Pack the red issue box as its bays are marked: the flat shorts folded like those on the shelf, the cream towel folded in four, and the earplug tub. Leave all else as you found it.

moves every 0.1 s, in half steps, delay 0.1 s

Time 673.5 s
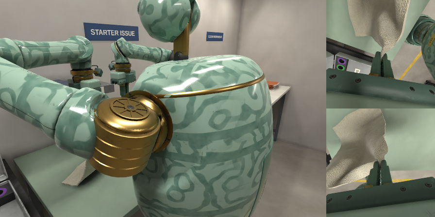C519 R458556453500600500549500587005e514515498 L434556406500600500585500448003e414505337

R501486503 L501484503
R500494500
hold
hold
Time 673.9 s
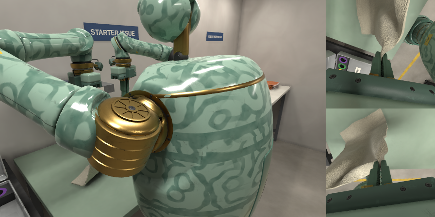C519 R458554454500600500549500587005e514514498 L434553406500600500585500448003e415503338

hold
hold
L503500499
hold
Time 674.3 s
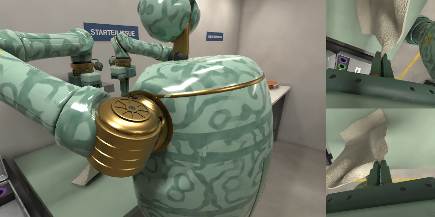C519 R458554454500600500549500587005e514514498 L434553406500600500585500448003e415503338

hold
L501498498
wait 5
R503494499e503490499 L503492499e503492499
R503482499e510466495 L503482499e508474496
